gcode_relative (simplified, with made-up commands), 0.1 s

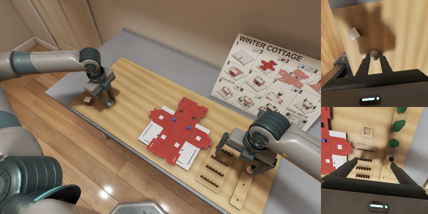R 532 -87 84, 0 0 -100, 15 -99 0, 128. L 409 496 37, 0 0 -100, 99 16 0, 34. Base. Camera 212 -34 759, 39 38 -84, 67 -74 -2

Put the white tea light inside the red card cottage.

T2 G91 G1 X4.4 Y-12.2 Z6.5 A0.0 B-0.1 C-0.8 S28.3
